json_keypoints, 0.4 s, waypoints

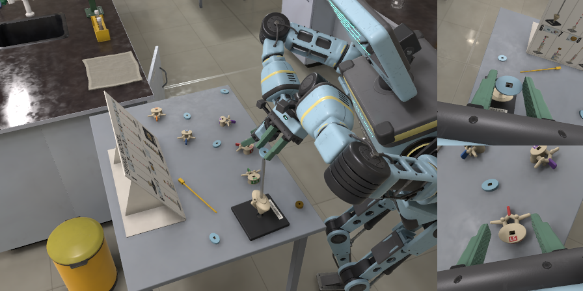R 452 -216 63, 54 -41 -74, -60 -80 1, 61. L 459 96 293, 64 21 -74, 32 -95 1, 39. Base. Camera 633 898 1057, -5 -74 -67, -100 8 -2
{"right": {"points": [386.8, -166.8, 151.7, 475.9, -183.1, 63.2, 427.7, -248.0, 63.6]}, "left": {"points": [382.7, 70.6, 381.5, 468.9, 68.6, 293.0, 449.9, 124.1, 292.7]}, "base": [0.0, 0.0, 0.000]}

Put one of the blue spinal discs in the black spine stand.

{"right": {"points": [387.1, -166.4, 151.6, 476.1, -182.8, 63.1, 428.0, -247.7, 63.6]}, "left": {"points": [383.6, 70.2, 369.2, 463.3, 87.0, 280.5, 456.6, 106.1, 280.4]}, "base": [0.1, 0.0, 0.000]}
